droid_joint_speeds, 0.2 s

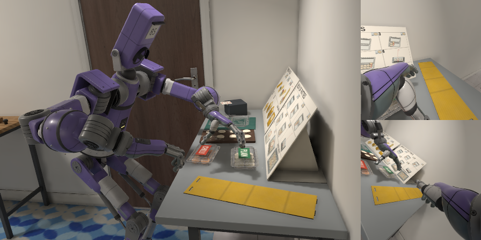R joints 89 87 -51 83 129 -56 -53, 526 -445 159, 24 20 -95, 76 57 31, 0, tips 64 96 80, 23 80 105, 4 84 111, -13 78 106. L joints 98 19 -67 103 36 -68 90, 572 -114 112, 5 -57 -82, -100 -3 -4, 96, tips 16 26 115, 21 -120 115, 4 -121 117, -13 -121 113. Torso joints 331. Base. Camera 928 -1078 545, -45 84 -30, 89 45 -9

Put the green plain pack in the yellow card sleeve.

[0.00, 0.01, 0.00, 0.02, 0.01, 0.01, 0.00, 1.00, 0.000, 0.000, 0.000, 0.000, 0.000, 0.000, 0.000, 0.000, 0.000, 0.000, 0.000, 0.000, 0.00, 0.01, 0.00, 0.02, 0.00, -0.01, 0.01, 0.00, 0.000, 0.000, 0.000, 0.000, 0.000, 0.000, 0.000, 0.000, 0.000, 0.000, 0.000, 0.000, 0.000, 0.079, -0.107, 0.55]
